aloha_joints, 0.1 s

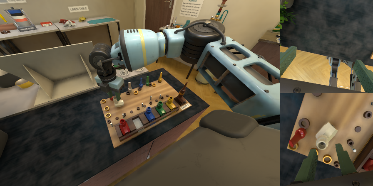R joints 136 21 -103 90 -80 81 -60, 545 -72 103, 0 0 -100, -80 -61 0, 36. L joints 153 58 -93 116 113 -102 60, 438 271 261, 0 0 -100, 0 -100 0, 110. Torso joints 274. Base. Head -29 48. Camera 223 -38 462, 59 -32 -74, -48 -88 0
[2.678, 1.005, -1.622, 2.023, 1.972, -1.779, 1.054, 1.00, 2.374, 0.362, -1.793, 1.577, -1.389, 1.419, -1.041, 0.33, 0.274, 0.000, 0.000, 0.000, -0.504, 0.837]

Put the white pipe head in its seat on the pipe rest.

[2.679, 1.005, -1.622, 2.022, 1.973, -1.780, 1.054, 1.00, 2.373, 0.353, -1.799, 1.544, -1.389, 1.416, -1.111, 0.33, 0.274, 0.000, 0.000, 0.000, -0.503, 0.837]
